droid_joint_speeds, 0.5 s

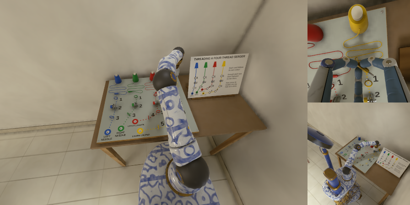R joints -17 58 -53 63 51 69 98, 691 -71 843, 19 3 -98, -63 -76 -14, 9, tips 0 -12 131, 12 5 132, -12 6 132. Torso joints 411. Base. Head -7 51. Camera 15 143 1429, 62 -7 -78, -11 -99 0

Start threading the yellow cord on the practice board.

[-0.05, -0.04, -0.02, 0.23, 0.15, -0.08, 0.51, 0.95, 0.000, 0.000, 0.000, 0.000, 0.000, 0.000, 0.000, 0.000, 0.000, 0.000, 0.000, 0.000, 0.000, 0.00, 0.00]
